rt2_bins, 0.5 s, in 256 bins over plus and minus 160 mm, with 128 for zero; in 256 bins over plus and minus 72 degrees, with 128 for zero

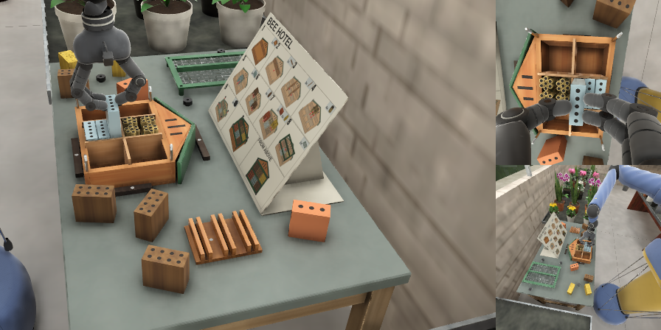R 517 -383 136, 4 -2 -100, -99 15 -4, 16, tips 0 -22 160, 15 17 161, -15 17 161. Base. Camera 281 -1409 754, 40 69 -60, 89 -45 7

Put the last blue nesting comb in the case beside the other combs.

0 128 128 118 128 128 128 252 128 128 128 128 128 128 128 128 128 128 128 128
